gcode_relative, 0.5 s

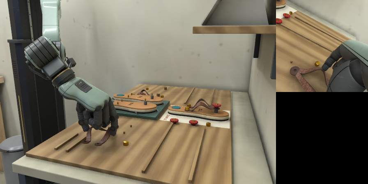R 692 -254 62, -6 18 -98, 95 32 0, 46, tips 19 12 149, 20 102 150, 8 52 83, -13 48 74. Base. Camera 1212 -689 343, -63 74 -25, 76 65 0

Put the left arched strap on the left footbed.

G91 G1 X-25.2 Y57.4 Z34.4 A-1.0 B-1.2 C-13.8 S30.7
M100 (middle) 0.0 0.7 -5.4
M100 (ring) 0.0 1.7 -4.0
